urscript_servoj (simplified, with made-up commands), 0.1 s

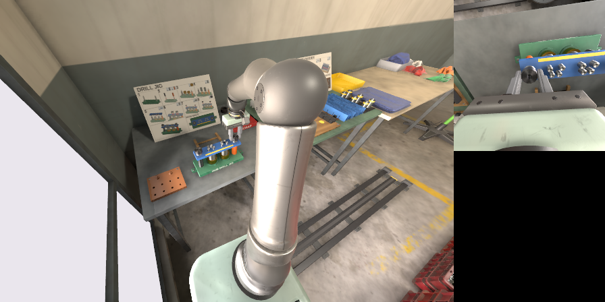R joints 21 16 7 103 -2 62 163, 500 -119 131, 0 0 -100, -8 100 0, 33. Torso joints 406. Base. Head -22 46. Camera 7 120 599, 64 -26 -72, -37 -93 0
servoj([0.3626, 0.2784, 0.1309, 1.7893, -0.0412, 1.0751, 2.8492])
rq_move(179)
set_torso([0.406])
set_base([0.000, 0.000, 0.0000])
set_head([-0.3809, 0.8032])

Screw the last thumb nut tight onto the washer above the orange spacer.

rq_move(144)
set_head([-0.3794, 0.8031])
